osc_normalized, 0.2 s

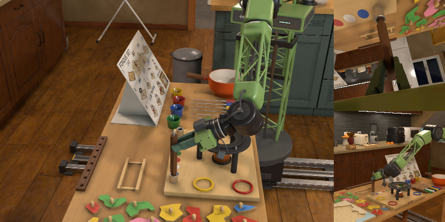R 1184 39 158, 31 -82 -48, 93 36 0, 22. Base. Camera 2158 504 885, -78 -39 -49, -45 89 0

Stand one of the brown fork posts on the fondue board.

[0.000, 0.000, -0.055, 0.000, 0.000, 0.000, 1.00, 0.000, 0.000, 0.000]
